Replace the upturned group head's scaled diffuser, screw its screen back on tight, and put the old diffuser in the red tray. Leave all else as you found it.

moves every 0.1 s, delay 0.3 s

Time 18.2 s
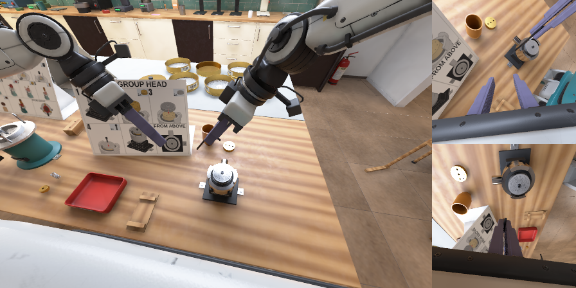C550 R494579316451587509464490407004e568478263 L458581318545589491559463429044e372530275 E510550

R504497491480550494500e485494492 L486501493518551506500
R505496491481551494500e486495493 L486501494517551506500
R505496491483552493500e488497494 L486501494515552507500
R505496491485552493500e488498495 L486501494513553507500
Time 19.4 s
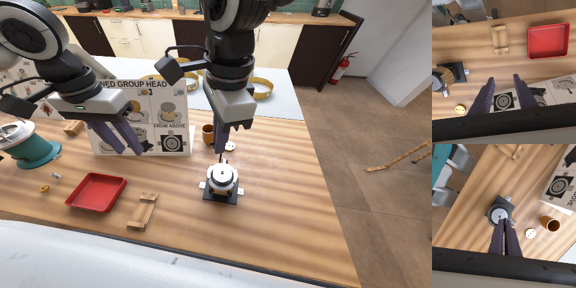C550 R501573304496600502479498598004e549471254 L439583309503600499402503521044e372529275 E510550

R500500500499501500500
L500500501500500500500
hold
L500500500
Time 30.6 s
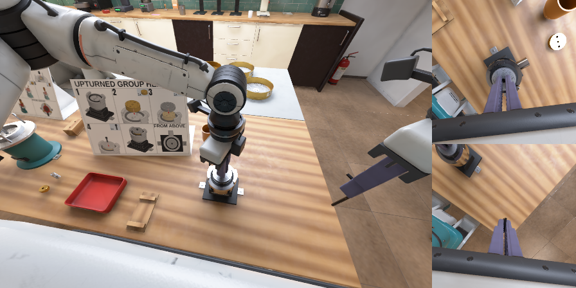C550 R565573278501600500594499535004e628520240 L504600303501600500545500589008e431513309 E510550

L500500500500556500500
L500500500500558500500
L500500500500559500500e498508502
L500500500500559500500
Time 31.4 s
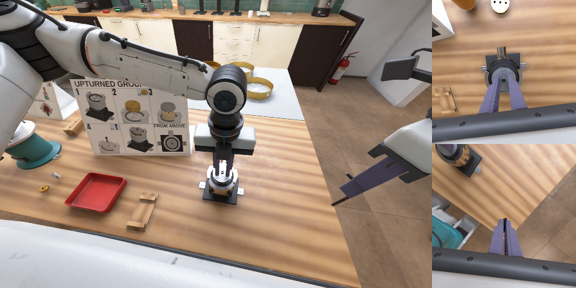C550 R565573278501600500594499535004e629520240 L504600303500600499598500479019e430518311 E510550

L499500500500558500500
L500500501501558500500
L500500500501558500500e501505501
L500500500500559500500
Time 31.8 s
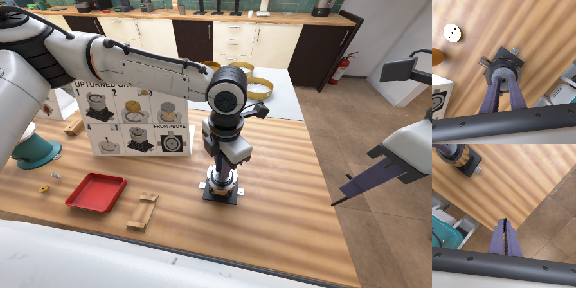C550 R565573278501600500594499535004e629520240 L504601303500600499554499416019e430522311 E510550

L500500500500559500500
L500500500500558500500e500502500
L500500500500558500500
L500500500500558500500
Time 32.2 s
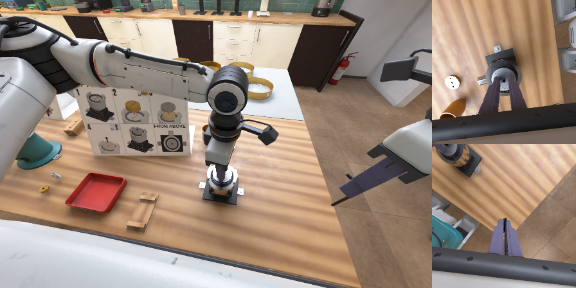C550 R565573278501600500594499535004e629520240 L504601303499600500458499409019e430525312 E510550

L500500500500558500500
L500500500501559500500e500501500
L500500500501559500500
L500500500500558500500
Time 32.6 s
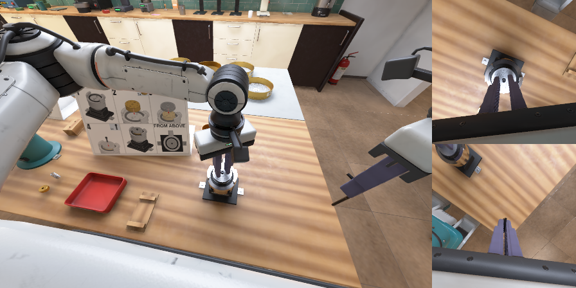C550 R565573278501600500594499535004e628520240 L503600303499600500406499465019e430526312 E510550

L500500500499558500500e499503500
L500500500500558500500
L500500500500558500500
L500501500500555500481
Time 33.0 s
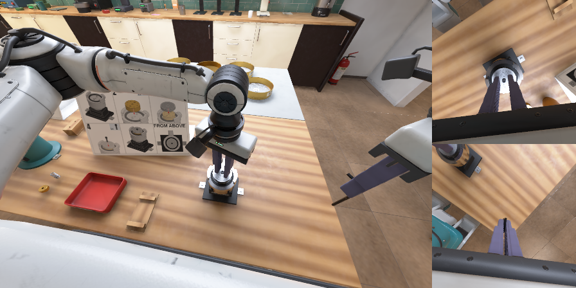C550 R565572278501600500594499535004e628520240 L503600303500600501414499551019e429528312 E510550

L500500501500535500500e500500500
L500500500500513500500
hold
hold
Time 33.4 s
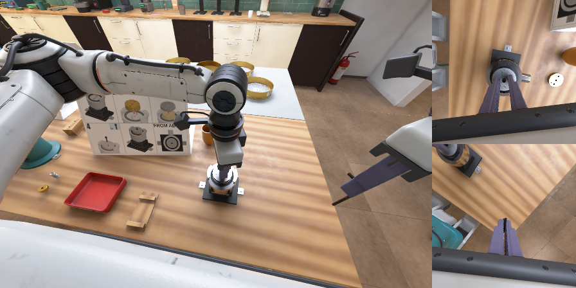C550 R565572278501600500594499535004e628520240 L504600303500600501483499599019e429530312 E510550

hold
hold
L500500500500475500500
L500500500500451500500
L500499500500443500500e500496500
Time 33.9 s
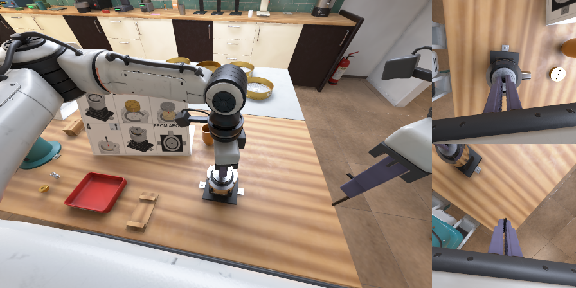C550 R565572278501600500594499535004e629520240 L504600303500600501495499600009e429529312 E510550

L500499500500442500500
L500499500500441500500e500495500
L500499500500441500500
L500499500500442500500e501493499
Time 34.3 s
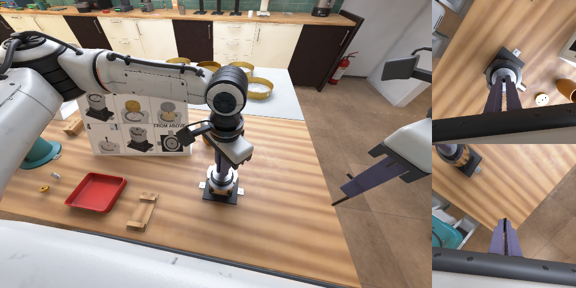C550 R565573278501600500594499535004e628520240 L503601303500600501432499573009e429529312 E510550

L500499500500442500500
L500499500500442500500
L500499500500442500500
L500499500500441500500e500493499
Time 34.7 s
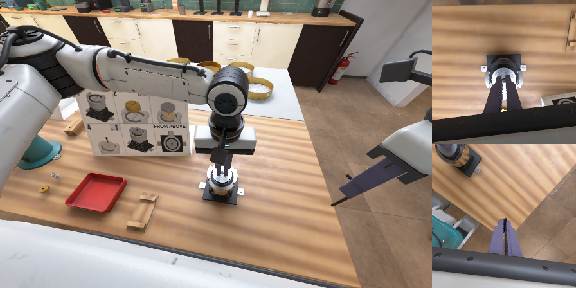C550 R565573277501600500594499535004e629520240 L504601303499600500400499493009e430527312 E510550

L500499500500441500500
L500499500500442500500
L500499500500442500500e500493499
L500499500500441500500
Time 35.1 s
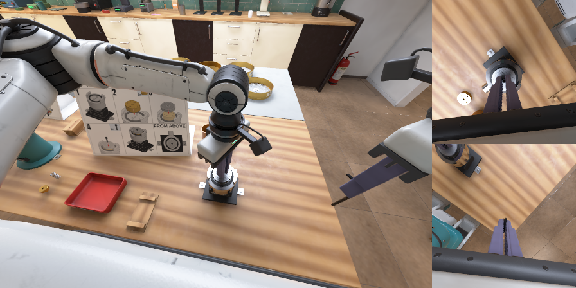C550 R565573278501600500594499535004e629520240 L504600303499600500444499417009e430525312 E510550

L500499500500441500500
L500499500500442500500e500492498
L500499500500442500500
L500499500500442500500
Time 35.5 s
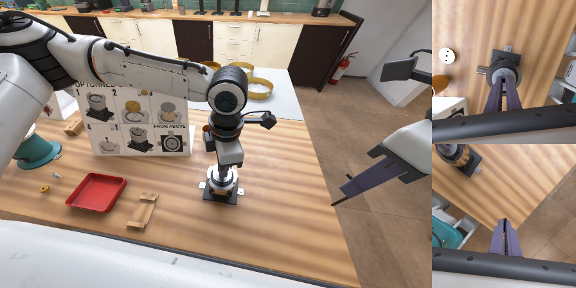C550 R565573278501600500594499535004e629520240 L504601303500600499518500402009e430523311 E510550

L500499500500442500500e502491498
L500499500500441500500
L500499500500441500500
L500499500499442500500e500492498
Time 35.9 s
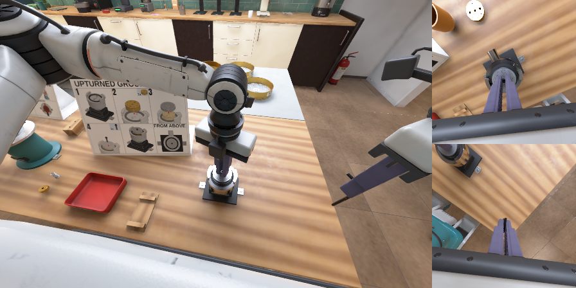C550 R565573278501600500594499535004e629520240 L504600303500600499588500452009e430520311 E510550

L500499500500442500500
L500499500500442500500
L500499500500446500510e502489497
L500499500500465500500
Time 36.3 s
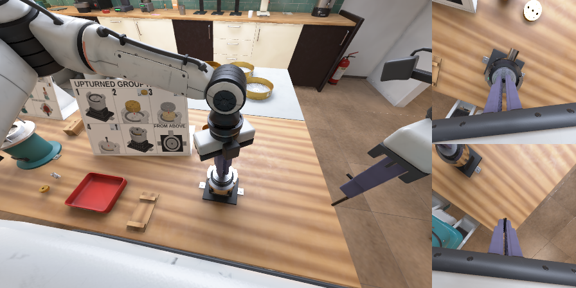C550 R565573278501600500594499535004e629520240 L504600303501600499588500548009e430516310 E510550

L500499500500490500500
L500500500500522500500
L500500500500547500500
L500500500500557500500e498508502
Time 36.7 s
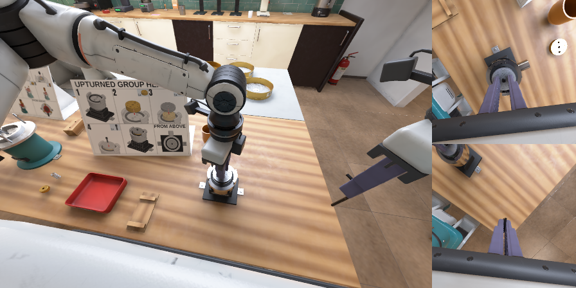C550 R565573278501600500594499535004e629520240 L504600303501600500541500591019e431513309 E510550

L500500500500558500500
L500500499500558500500
L499501500500559500500e500508502
L500501500500559500500
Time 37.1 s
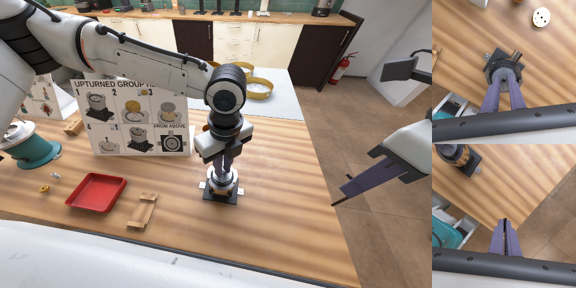C550 R565573278501600500594499535004e629520240 L504600303501600500590500544019e430515310 E510550

L500500500500558500500
L500500500500558500500e502505501
L500500500501558500500
L500500500501558500500
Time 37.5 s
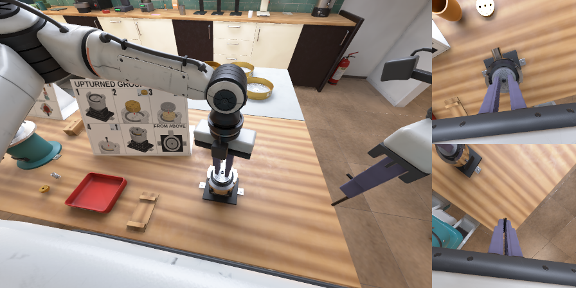C550 R565573278501600500594499535004e629520240 L504600303500600499591499457019e430519311 E510550

L500500500500559500500
L500500500500559500500e501504501
L500500500500558500500
L500500500500558500500
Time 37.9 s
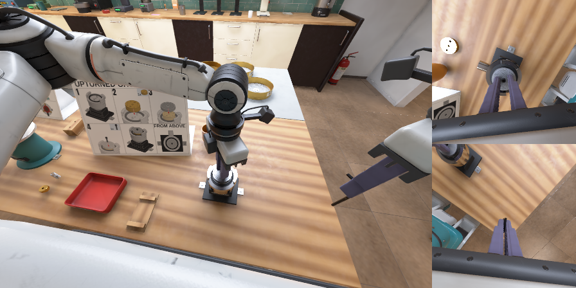C550 R565573278501600500594499535004e629520240 L504600303500600500524500403019e430522311 E510550

L500500501501558500500e500503500
L500500501501558500500
L500500499500559500500
L500500499500559500500
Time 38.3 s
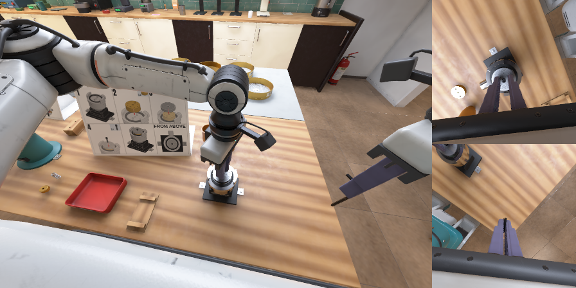C550 R565573277501600500594499535004e629520240 L504600303499600500439499420019e430525312 E510550

L500500500500558500500e500501500
L500500501500558500500
L500500500500559500500
L500500500500559500500
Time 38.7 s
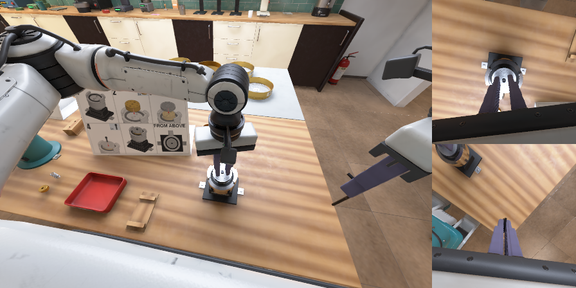C550 R565572278501600500594499535004e629520240 L504600303500600501401500487019e429527312 E510550

L500500500500558500500e499501500
L500500500500558500500
L500500500500554500481
L500500500500534500500
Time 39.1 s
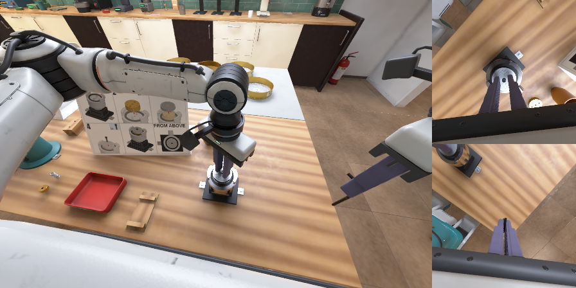C550 R565572278501600500594499535004e629520240 L504600303500600501436500577019e429529312 E510550

L500500500500513500500
L500500500500503500500
hold
hold
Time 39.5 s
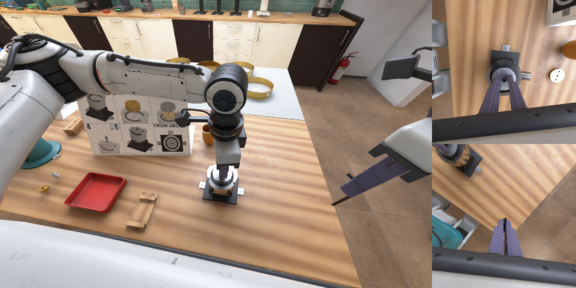C550 R565572278501600500594499535004e629520240 L504600303500600501494499600017e429530312 E510550

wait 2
L500500500500475500500
L500501500500451500500e499496500
L500501500500443500500
L500501500500442500500e499496500
